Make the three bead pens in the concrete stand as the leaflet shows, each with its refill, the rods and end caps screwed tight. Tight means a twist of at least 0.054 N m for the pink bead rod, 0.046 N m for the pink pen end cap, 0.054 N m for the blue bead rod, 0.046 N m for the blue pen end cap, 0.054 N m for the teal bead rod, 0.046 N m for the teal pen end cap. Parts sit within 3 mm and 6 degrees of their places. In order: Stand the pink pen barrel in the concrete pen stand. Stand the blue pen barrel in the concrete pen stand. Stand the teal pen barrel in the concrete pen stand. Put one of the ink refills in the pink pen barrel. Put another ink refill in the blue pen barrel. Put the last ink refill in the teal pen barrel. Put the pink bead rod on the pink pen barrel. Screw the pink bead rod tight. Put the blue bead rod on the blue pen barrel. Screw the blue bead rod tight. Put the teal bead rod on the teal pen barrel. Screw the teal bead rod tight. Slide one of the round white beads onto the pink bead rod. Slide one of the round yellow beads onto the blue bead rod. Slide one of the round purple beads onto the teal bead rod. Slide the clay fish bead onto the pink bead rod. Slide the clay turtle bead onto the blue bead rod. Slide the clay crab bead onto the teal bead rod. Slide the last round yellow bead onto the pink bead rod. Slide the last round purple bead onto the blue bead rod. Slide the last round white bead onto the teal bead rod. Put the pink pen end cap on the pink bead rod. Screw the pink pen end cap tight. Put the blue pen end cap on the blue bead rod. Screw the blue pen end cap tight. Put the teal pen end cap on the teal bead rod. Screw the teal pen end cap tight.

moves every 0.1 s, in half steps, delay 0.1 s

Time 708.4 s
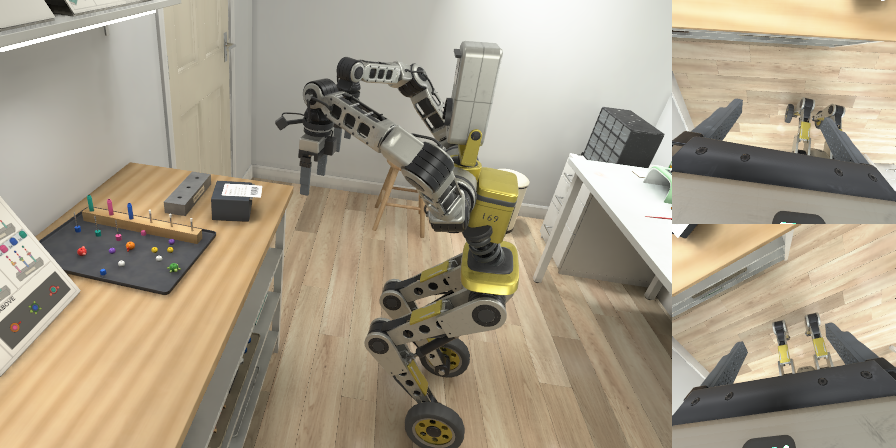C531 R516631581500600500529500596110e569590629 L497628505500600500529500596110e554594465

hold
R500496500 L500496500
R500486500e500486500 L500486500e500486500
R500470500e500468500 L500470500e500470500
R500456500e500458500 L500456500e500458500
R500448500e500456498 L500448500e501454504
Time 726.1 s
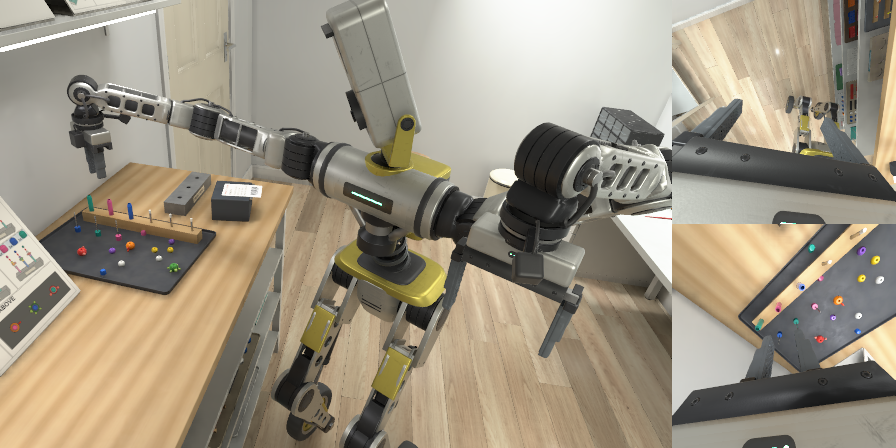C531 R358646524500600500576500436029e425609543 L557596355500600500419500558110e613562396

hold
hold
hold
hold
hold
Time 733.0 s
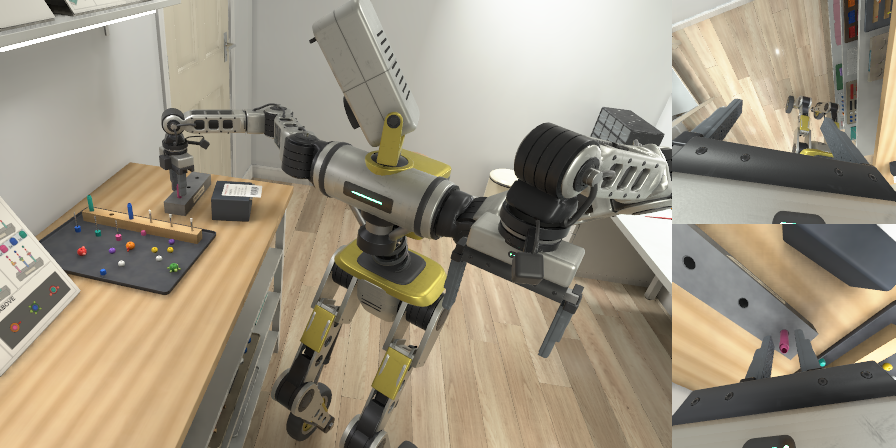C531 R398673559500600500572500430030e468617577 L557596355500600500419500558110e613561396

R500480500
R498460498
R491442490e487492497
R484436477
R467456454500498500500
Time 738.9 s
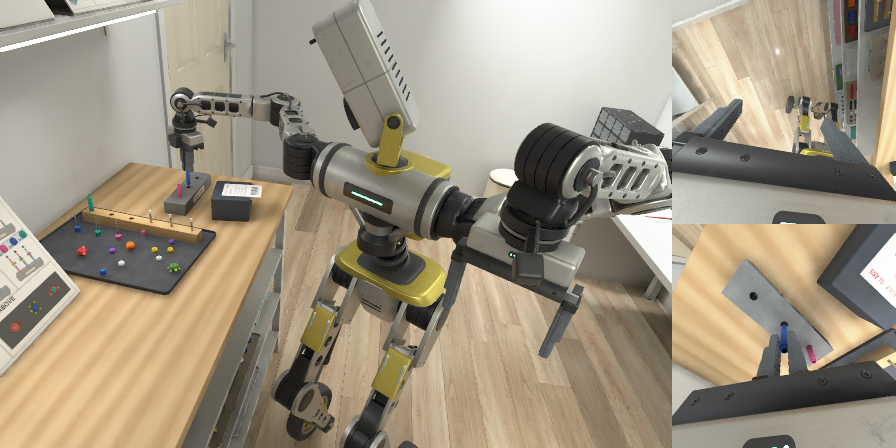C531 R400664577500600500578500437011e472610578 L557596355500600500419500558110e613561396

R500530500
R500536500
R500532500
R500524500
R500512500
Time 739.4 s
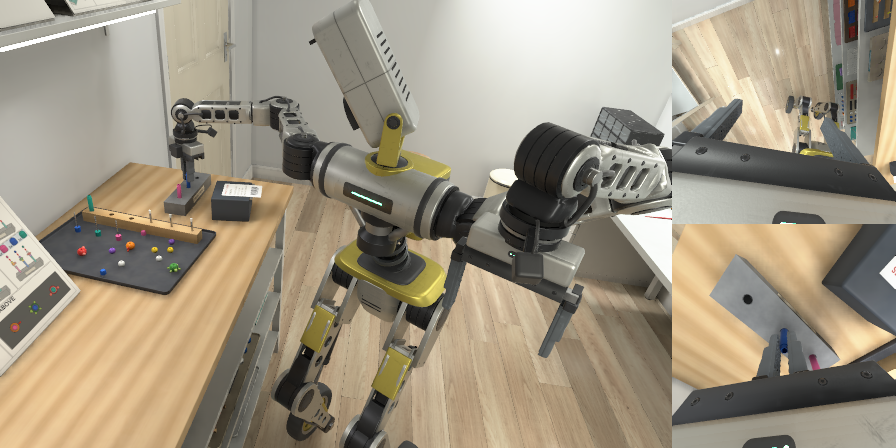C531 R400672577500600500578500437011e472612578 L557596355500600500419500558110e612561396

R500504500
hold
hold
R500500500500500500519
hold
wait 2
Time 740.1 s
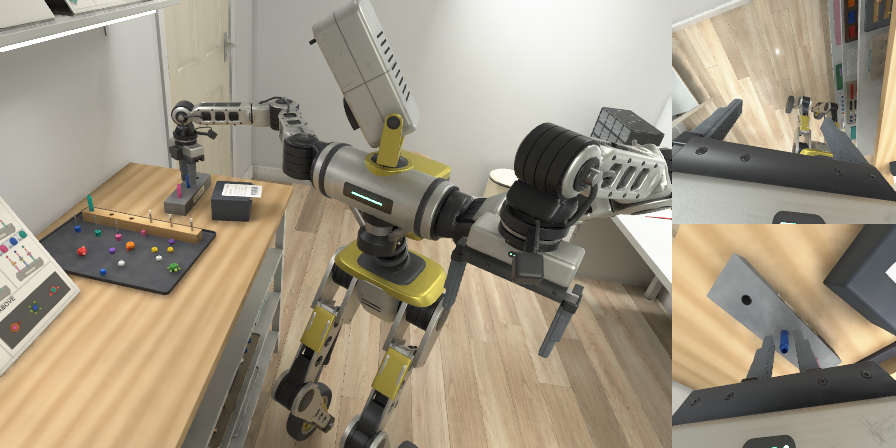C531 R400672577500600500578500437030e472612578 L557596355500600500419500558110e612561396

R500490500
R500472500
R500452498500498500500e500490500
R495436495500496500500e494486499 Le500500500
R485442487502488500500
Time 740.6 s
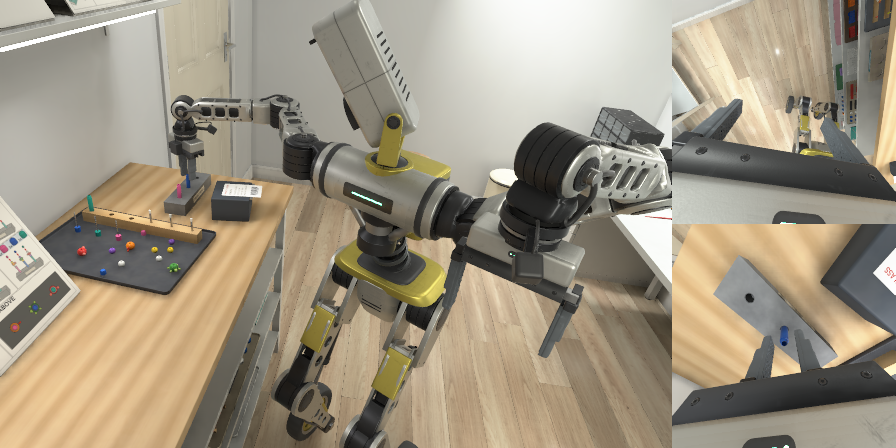C531 R400665577500600500578500438030e472610578 L557596355500600500419500558110e613561396

R472464478502478500500
R460486470504470499500
R455498465503466497500
R455504463503464497500
R455504463504462499500
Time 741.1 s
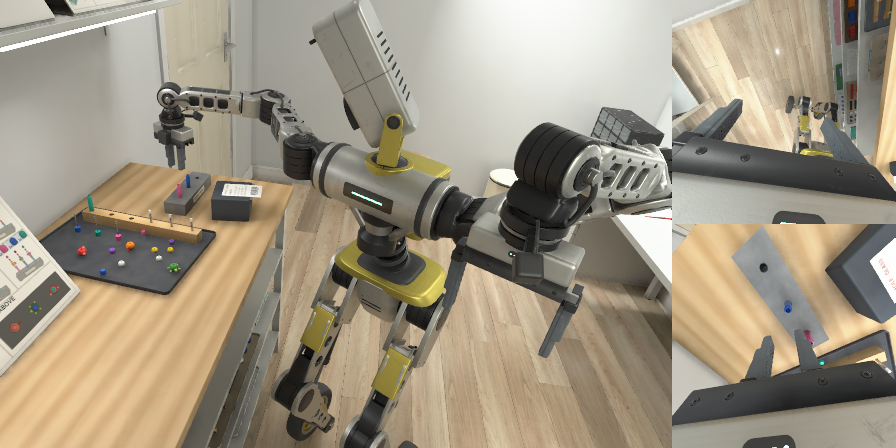C531 R391658570501600503591500458030e461607574 L557596355500600500419500558110e612561396

R455504463504462501500e454508480
R455504463504464499500
R455504463504464499500
R455504465504464501500
R455502463502464502500
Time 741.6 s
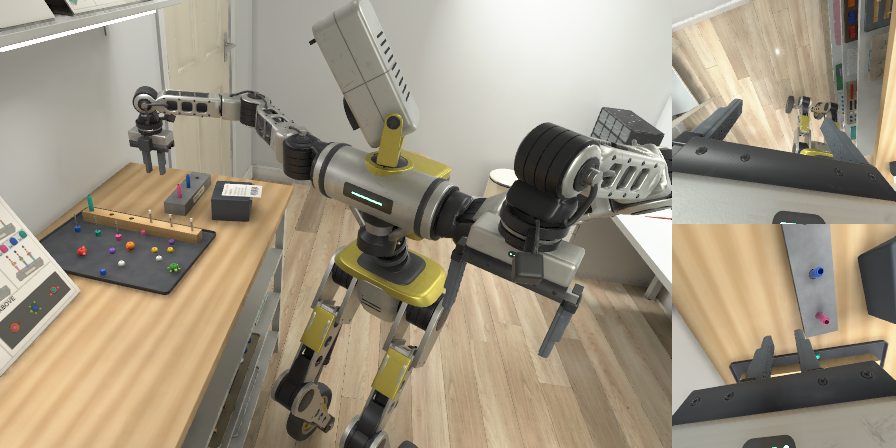C531 R379659560500600506600500492030e449608568 L557596355500600500419500558110e612561396

R455502463502464500500
R455504463504464501500
R455504463504464501500
R453502464504464501500
R453504464504464501500
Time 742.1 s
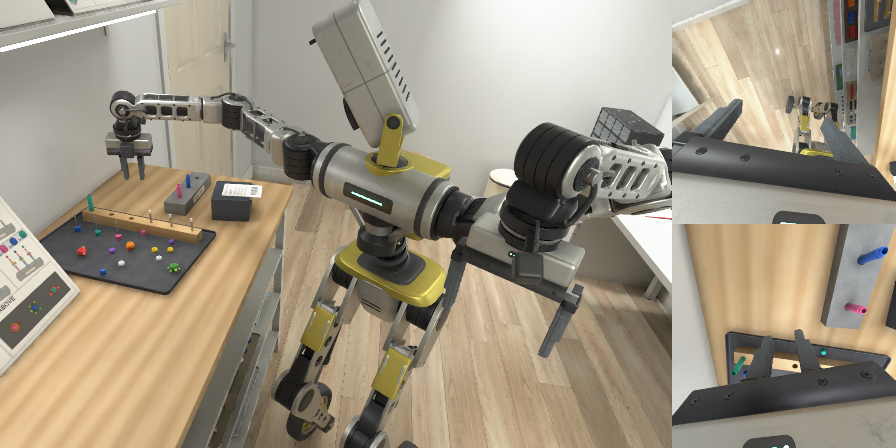C531 R367660550497600509597500525030e438608559 L557596355500600500419500558110e612561396

R453504464503462503500
R455502463503462503500
R455502463504464501500
R452504462504464501500
R455504463503464503500
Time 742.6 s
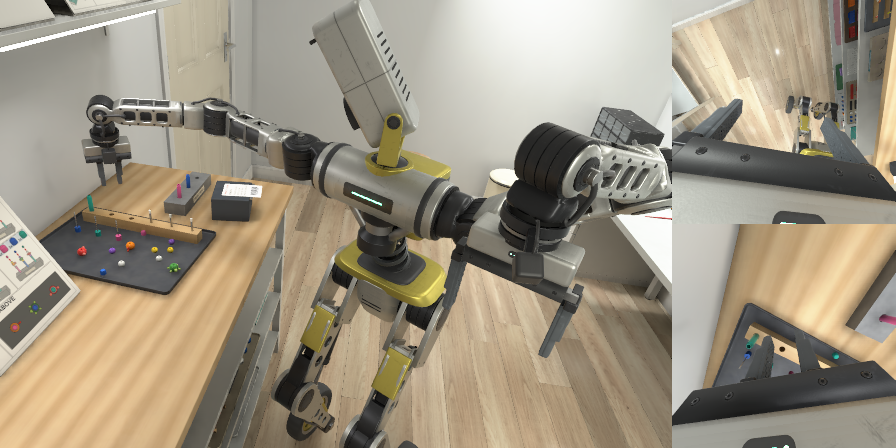C531 R354661540493599510583500556030e428611547 L557596355500600500419500558110e612561396

R457502465503466503500
R465502471503472503500
R474502477502480502500
R485500489502488502500
R493500495
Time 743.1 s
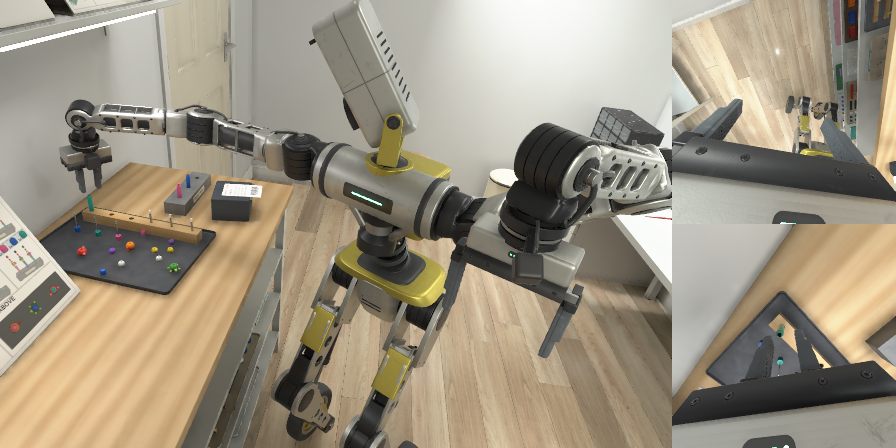C531 R345662532488599510565500576030e423612538 L557596355500600500419500558110e612561396

hold
hold
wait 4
R500500502
hold
hold
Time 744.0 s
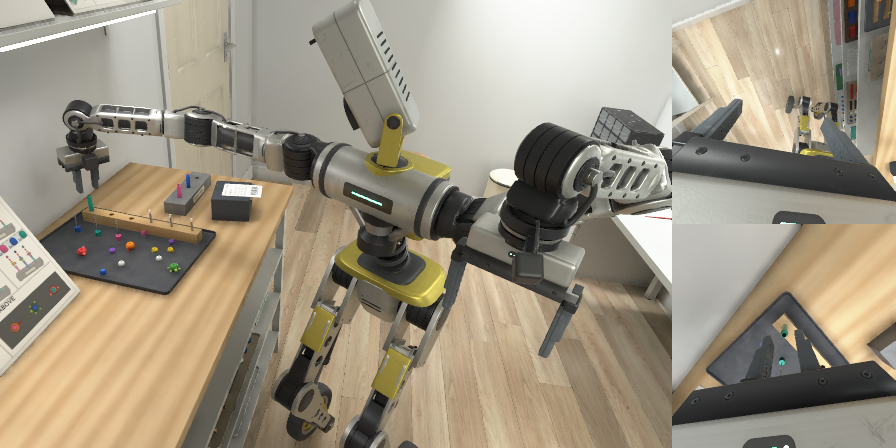C531 R345662532488599511565500576030e423612538 L557596355500600500419500558110e612561396

hold
R498516500
R498532500
R498540500
R500538500
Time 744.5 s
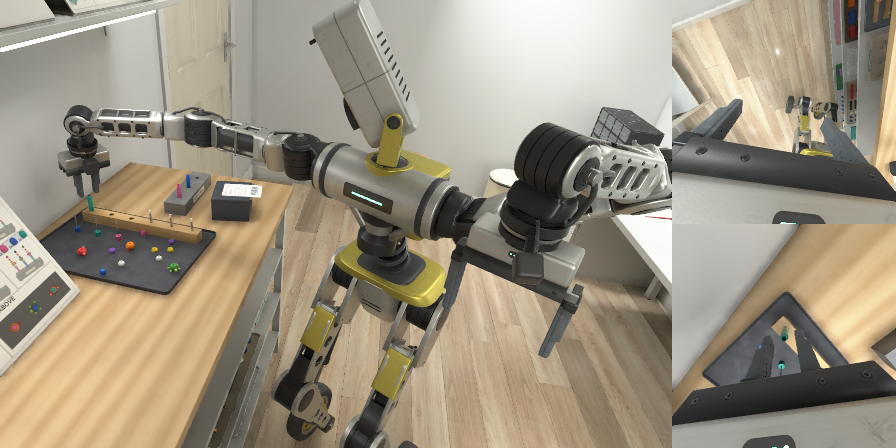C531 R344667533488599511565500576030e423613538 L557596355500600500419500558110e612561396

R500534500
R500526500
R500514500
hold
hold
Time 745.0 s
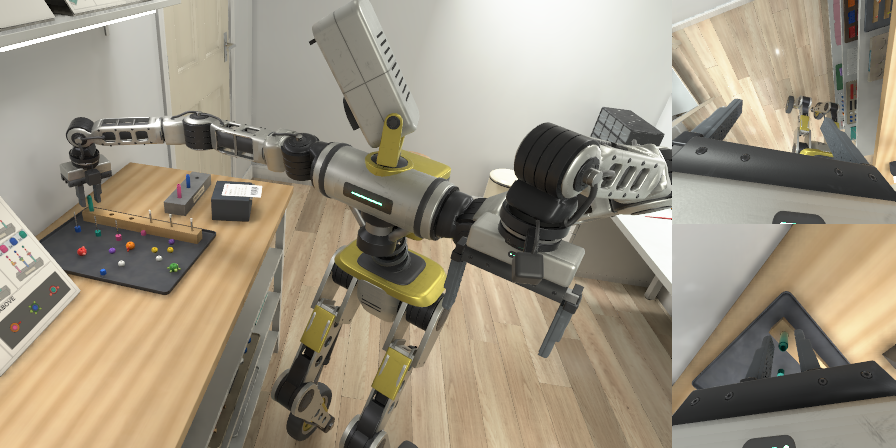C531 R344673533488599511565500576030e422614537 L557596355500600500419500558110e612561396

R500500500500500500478
hold
hold
hold
R500496500
R500478500
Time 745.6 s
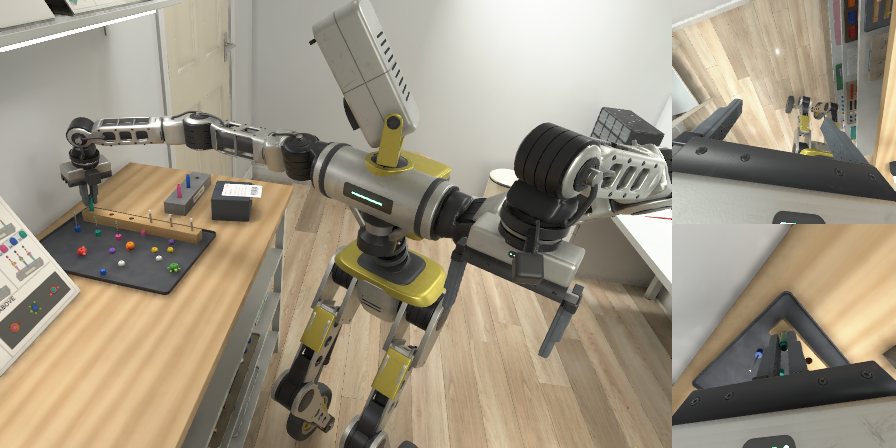C531 R344673533488599511565500576011e422614537 L557596355500600500419500558110e612561396

R500458500
R505434505
R513424513500502500500
R533442536500504500500
R552470558500506498500
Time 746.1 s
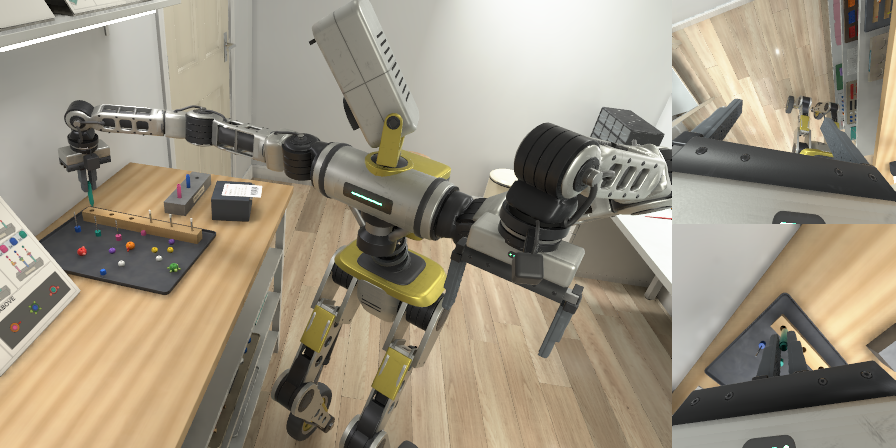C531 R348658536488599511566500575011e425611543 L557596355500600500419500558110e612561396

R568490575500508498500e561488589
R576498581500508498500e569494587
R578504583500508498500
R578504583498508498500
R579504585500508500500
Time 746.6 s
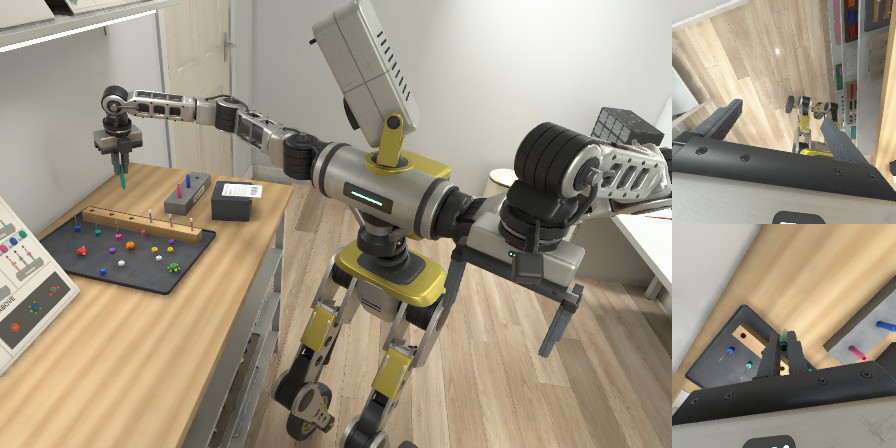C531 R365657555489599512571500571011e444609564 L557596355500600500419500558110e612561396

R576502583500508500500e582500553
R576502583500508498500e578506544
R576504583500508498500
R576504583500510500500
R576502583500510500500e576502526
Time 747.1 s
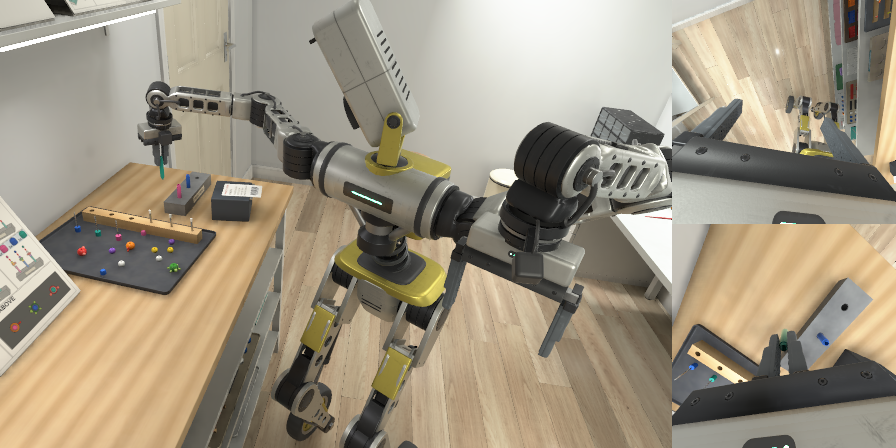C531 R386657577490599512576500565011e465608576 L557596355500600500419500558110e613561396

R574502580500508500500e572504520
R566504571500506500500e563504514
R544514547e537508508
R522522524500502498500e515508503
R506516509e506506501
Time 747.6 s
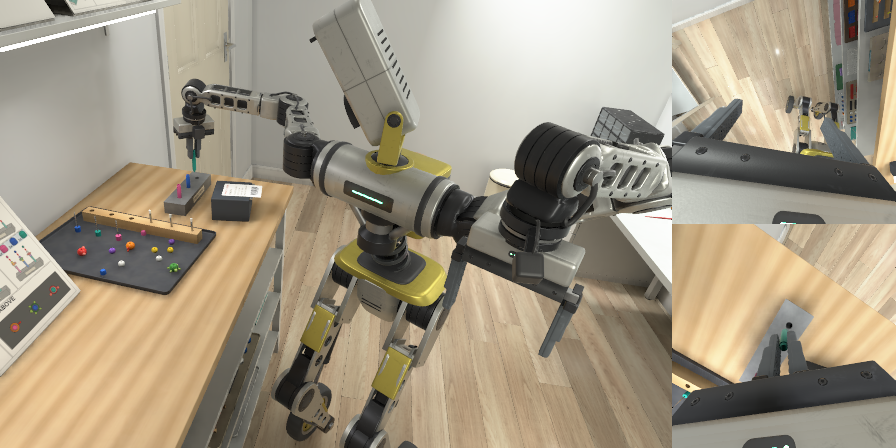C531 R401660594490599512579501561011e478610579 L557596355500600500419500558110e613562396

hold
hold
hold
R500500498
hold
hold
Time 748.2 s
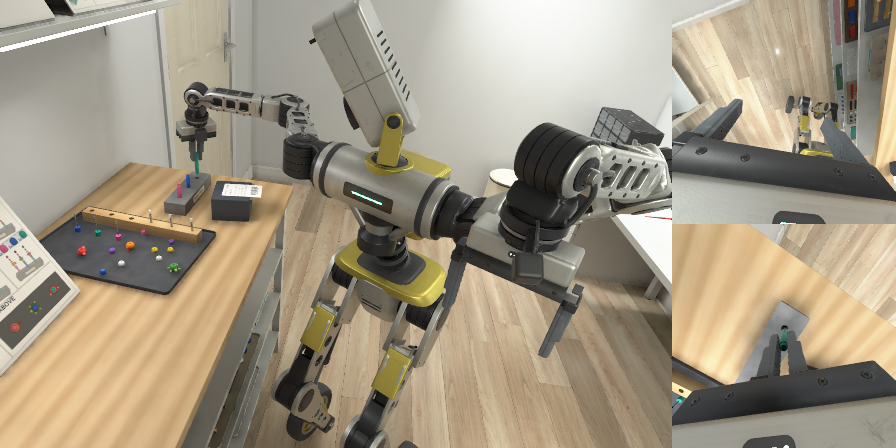C531 R402661595491599512580500560011e479610579 L557596355500600500419500558110e613561396

hold
R498510498
R498518498
R498522498
R500522498
R500530498
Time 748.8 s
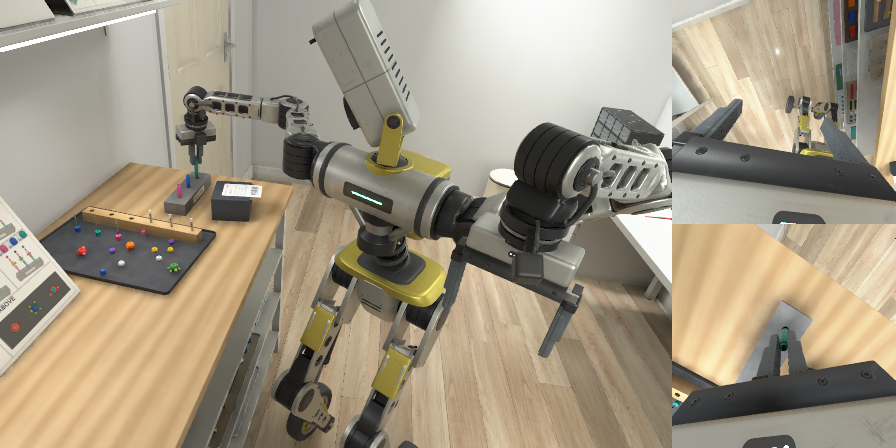C531 R401665594491599512580500560011e478612579 L557596355500600500419500558110e613561396

R500536500
R500534500
R500526500
hold
R500504500
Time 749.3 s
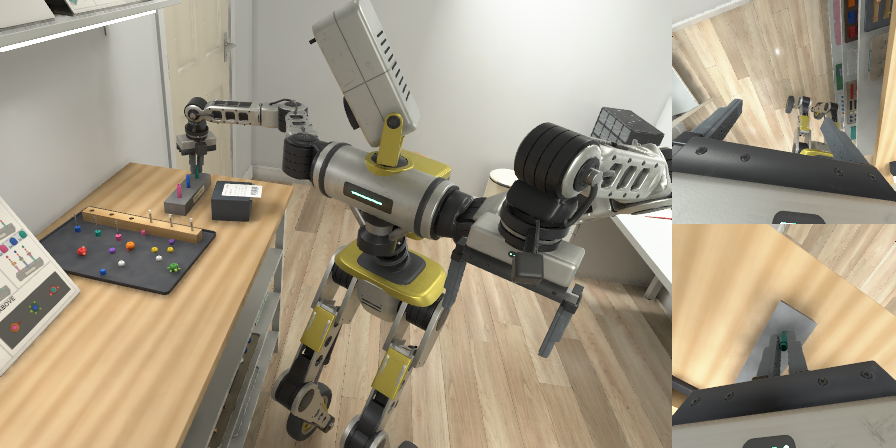C531 R401672594491599512580500560011e478614579 L557596355500600500419500558110e613561396

hold
hold
R500500500500500500516
hold
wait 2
R500496500
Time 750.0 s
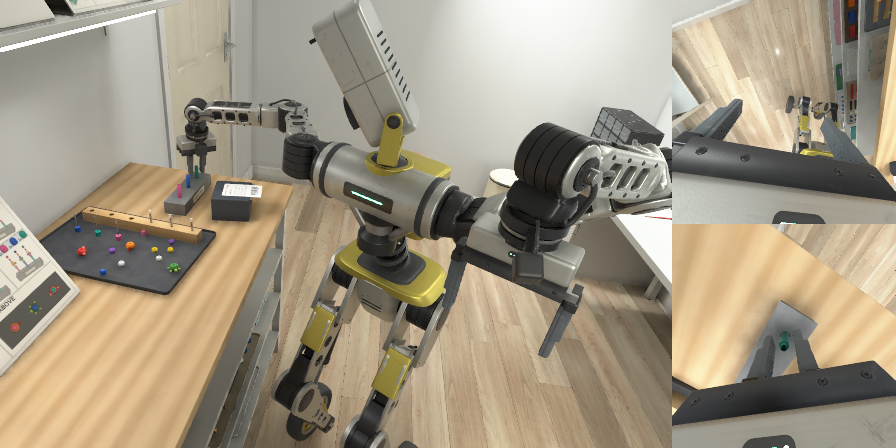C531 R401672594491599512580500560027e478614579 L557596355500600500419500558110e613561396

R500482500
R500462498e500494500
R500444492
R497438480500502500500
R491456451498502498500
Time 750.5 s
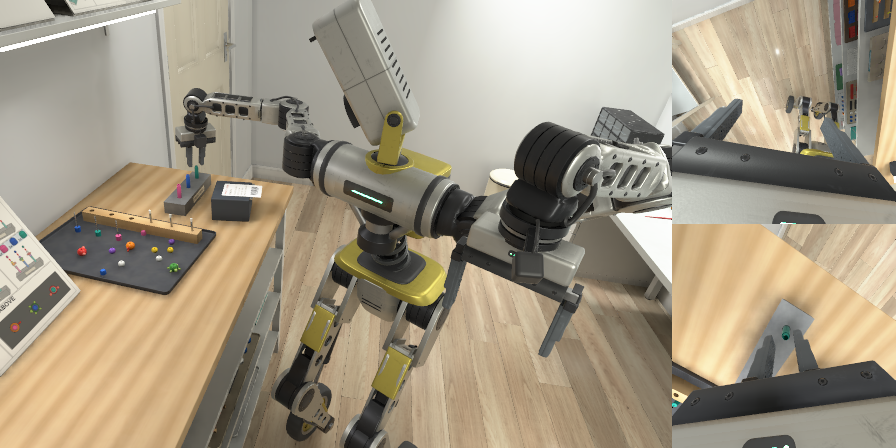C531 R401662592491599512580500560027e478611579 L557596355500600500419500558110e613561396

R485480424495502497500
R482498404495502495500e472500494
R481504398495502495500e468506493
R480508396495502495500e461504490
R480508396493502495500e454506488
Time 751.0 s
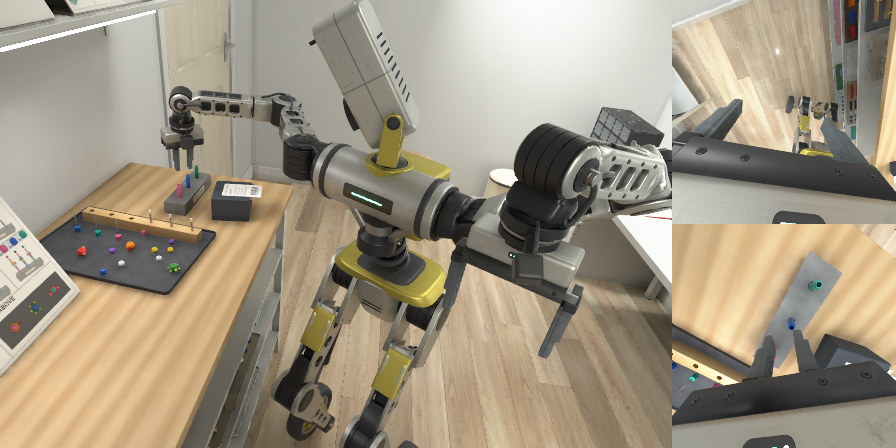C531 R397660568494599508581500558027e471610578 L557596355500600500419500558110e612561396

R482510395493502495500
R480510394493502497500
R480510396495502497500
R480508396495502495500e441508475
R484508401493502495500
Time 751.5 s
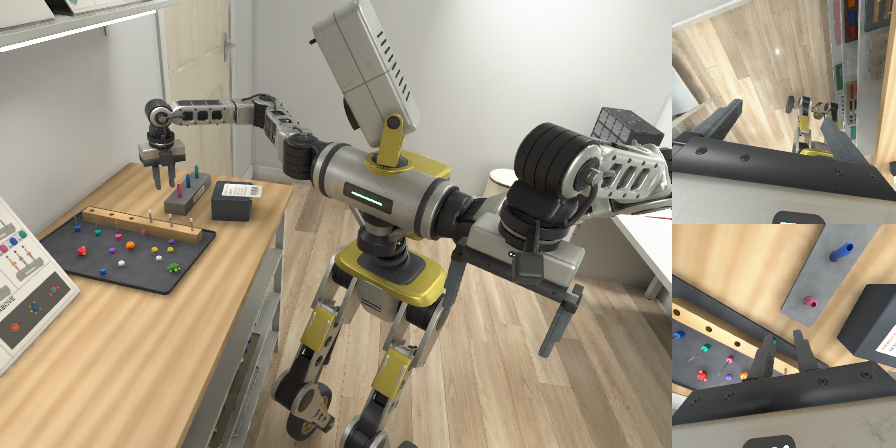C531 R392662540498600504582500557027e456611572 L557596355500600500419500558110e612561396

R483506409493502497500
R488506431
R491504453498502498500
R495502477
hold
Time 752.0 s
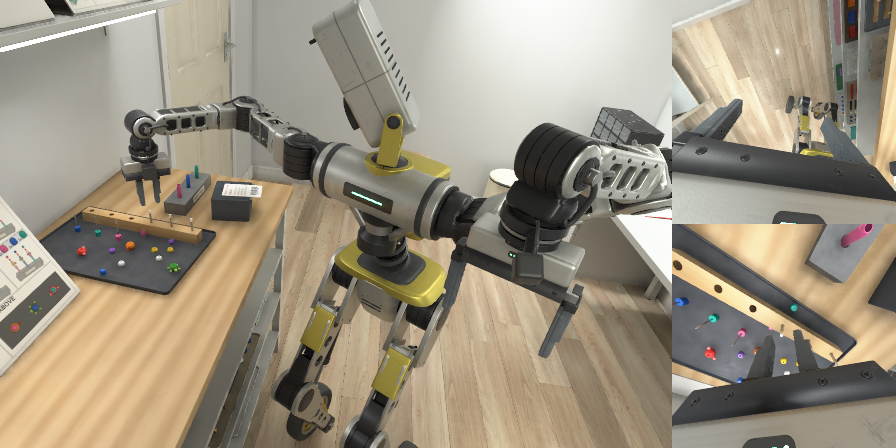C531 R389664524500600500583500555027e447611567 L557596355500600500419500558110e613561396

hold
hold
hold
R500510500
R500520498
R500524498
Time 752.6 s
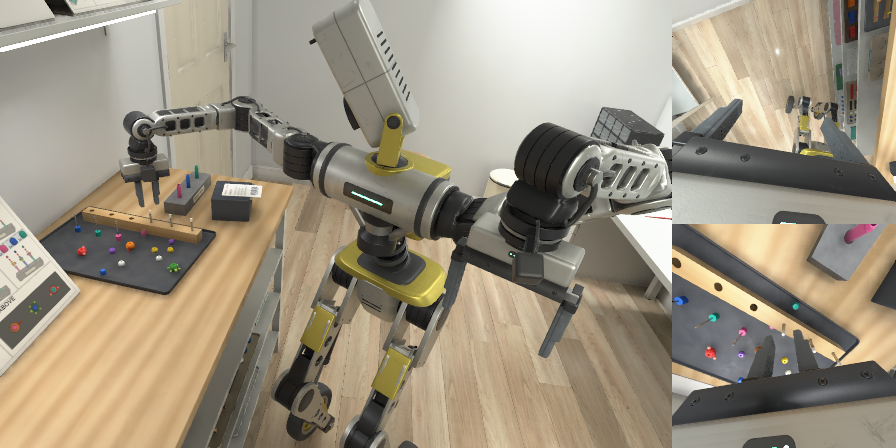C531 R389666524500600500583500555027e447611566 L557596355500600500419500558110e613561396

R500522498
R500520500
R500516500
R500510500
hold
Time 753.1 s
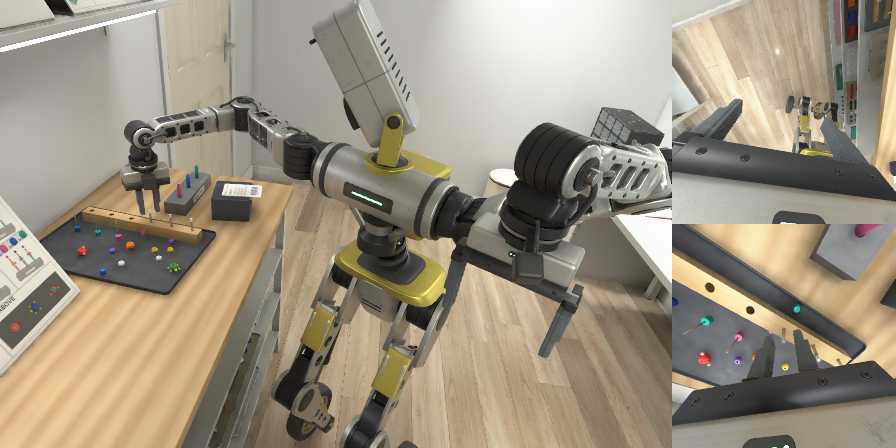C531 R389670523500600500583500555027e446610566 L557596355500600500419500558110e613561396

hold
hold
R500498500500500500473
hold
R500500500
hold
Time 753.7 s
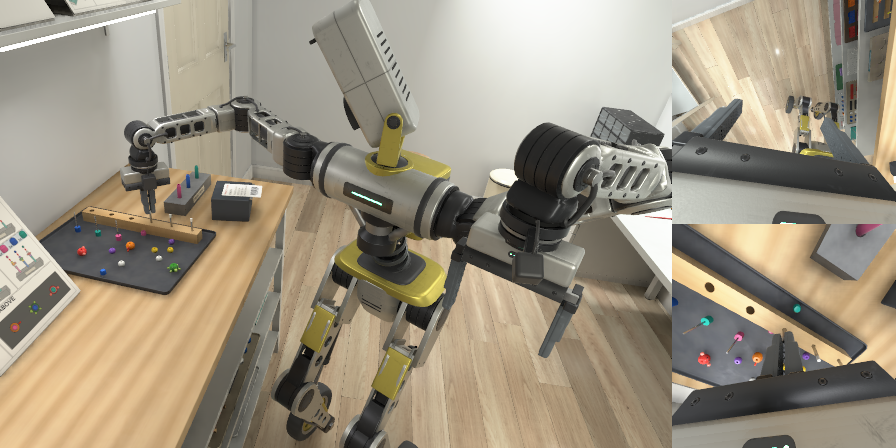C531 R389670523500600500583500555004e446610566 L557596355500600500419500558110e613561396

R500492500
R500476500
R500454502e503506503
R501432504e500508502
R504428518500498500500
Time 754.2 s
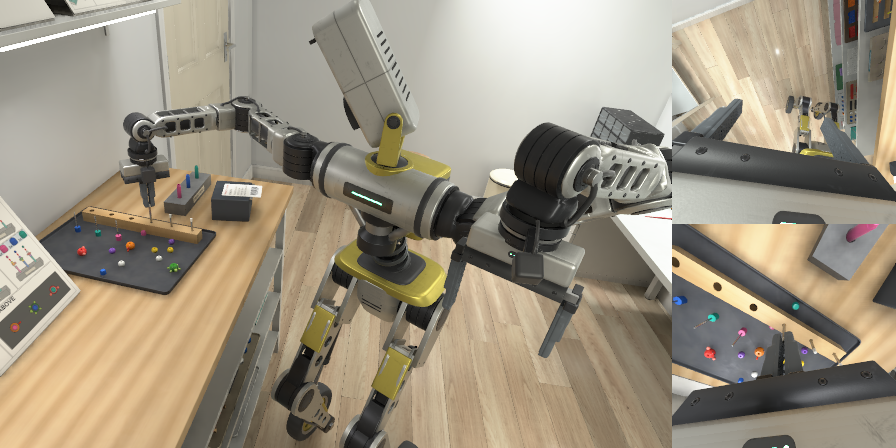C531 R389661524500600500583500555004e447611567 L557596355500600500419500558110e613561396

R511438539
R516454562
R521466581500498500500e547476526
R523474591e556460528
R523476593500498500500e555464524
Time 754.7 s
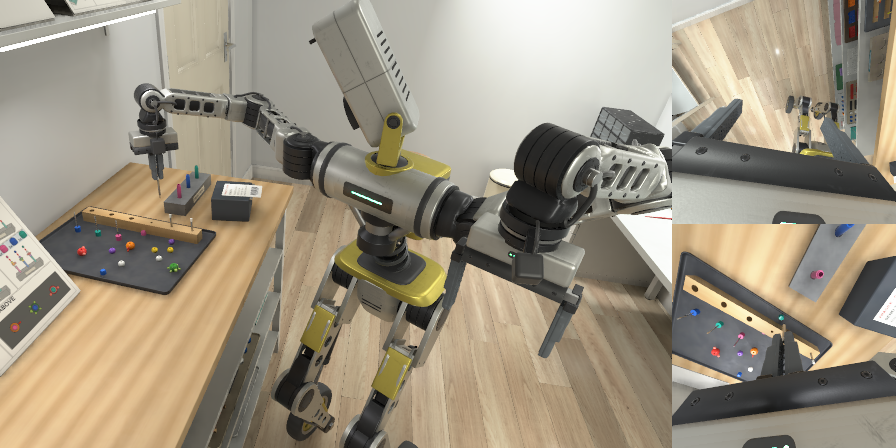C531 R393649541500600500582500557004e457607572 L557596355500600500419500558110e612562396

R521478590500498500500e552466519
R519482582e544474514
R516492562502498500500
R510508535
R503516514
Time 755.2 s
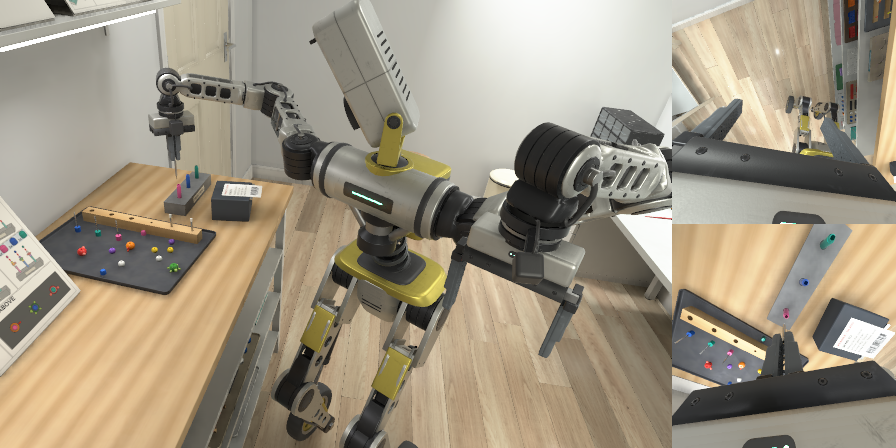C531 R398647559500600500581500558004e467602576 L557596355500600500419500558110e613561396

hold
hold
hold
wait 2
R500510498
R500518498
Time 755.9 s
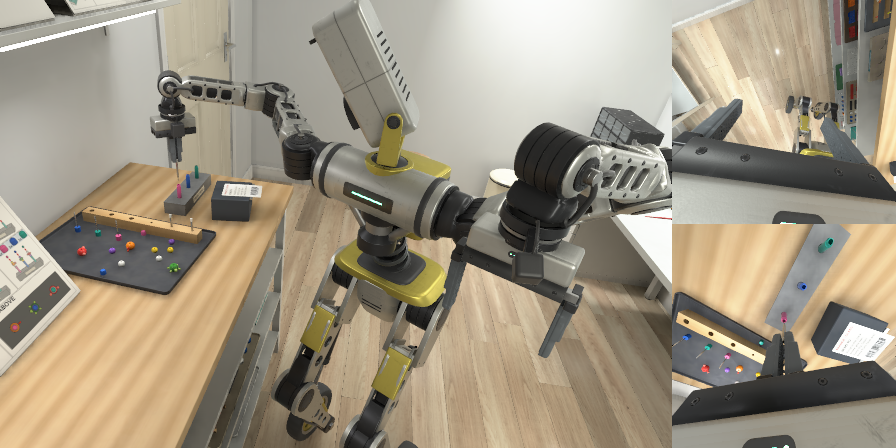C531 R398648559500600500581500558004e467602576 L557596355500600500419500558110e613561396

R500522498
R500520500
R500524500
R500532500
R498538500
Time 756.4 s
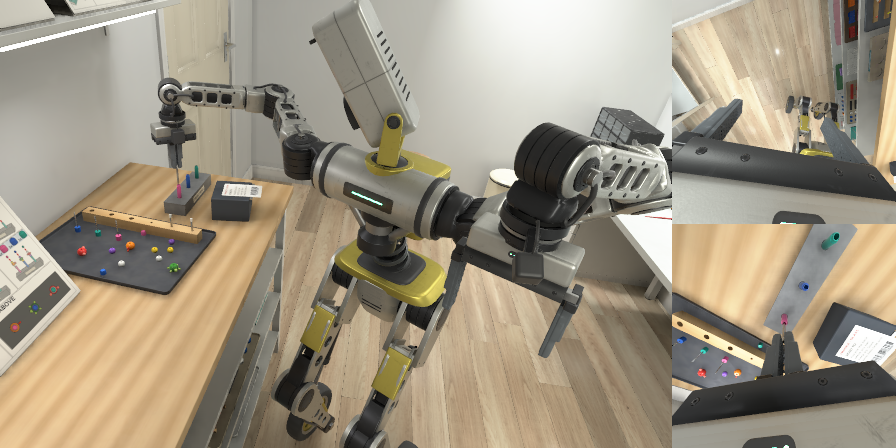C531 R398654559500600500581500558004e467603576 L557596355500600500419500558110e613561396

R500538500
R500538500
R500538500
R500530500e502512502
R500520500e498512500
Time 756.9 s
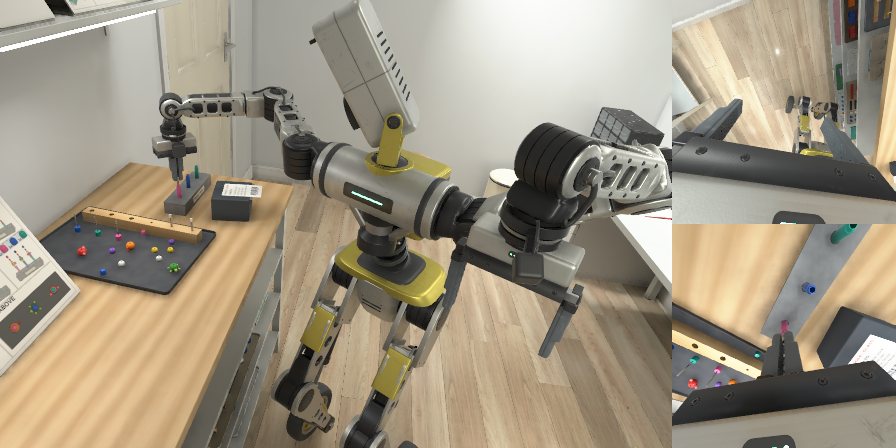C531 R397664559500600500581500558004e467605576 L557596355500600500419500558110e612561396

R500510500
hold
hold
hold
R500500500500500500523
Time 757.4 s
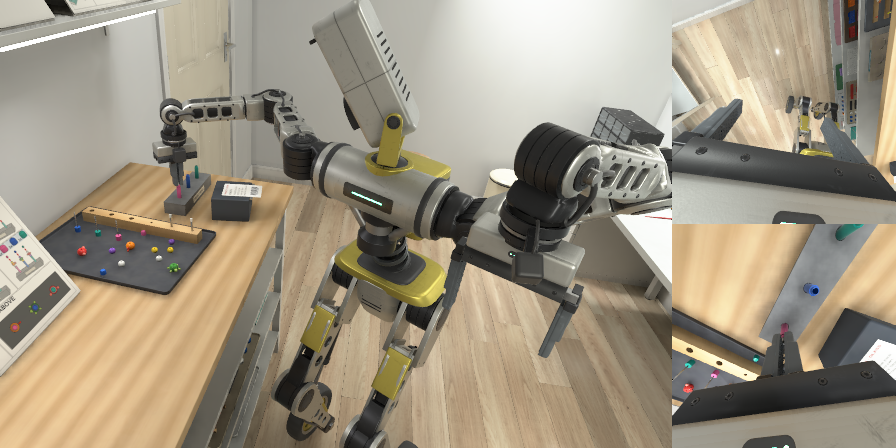C531 R397666559500600500581500558004e467606577 L557596355500600500419500558110e612561396

hold
hold
hold
R500492500
R500476498
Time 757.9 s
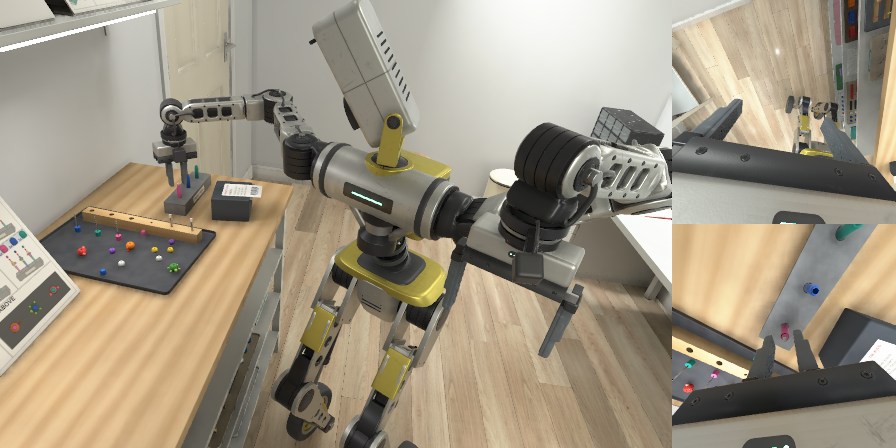C531 R397665559500600500581500558027e467606577 L557596355500600500419500558110e612561396

R502464489
R504460472
R509472449
R511496424500502500500
R513512407e480508494
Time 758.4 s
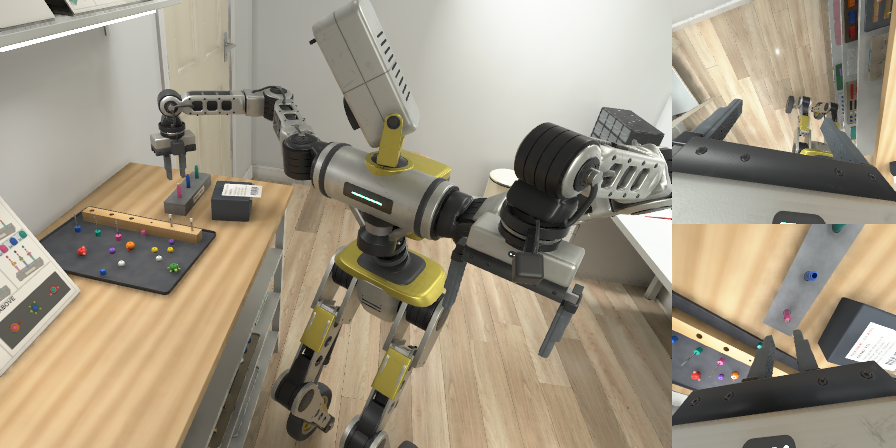C531 R399658551500600501581500558027e466604576 L557596355500600500419500558110e612561396

R515518402498502500500
R515518404498502498500
R514518411500502498500
R512514426500502500500
R508510447
